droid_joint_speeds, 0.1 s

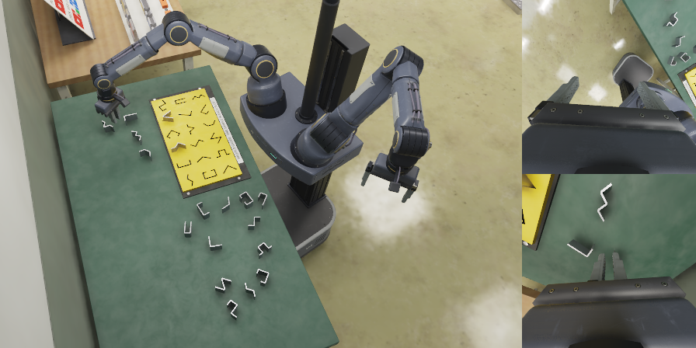R joints 17 52 -6 57 -16 65 -130, 587 -418 79, 0 0 -100, 90 43 0, 13. L joints 12 -23 -27 89 -26 98 -17, 151 500 387, 0 0 -100, 47 -88 0, 110. Torso joints 579. Base. Camera 871 778 1457, -36 -41 -84, -80 60 6

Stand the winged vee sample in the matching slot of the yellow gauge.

[0.06, 0.28, 0.01, -0.44, 0.04, 0.17, 0.03, 0.88, 0.00, 0.00, 0.00, 0.00, 0.00, 0.00, 0.00, 0.00, 0.000, 0.000, 0.000, 0.00]
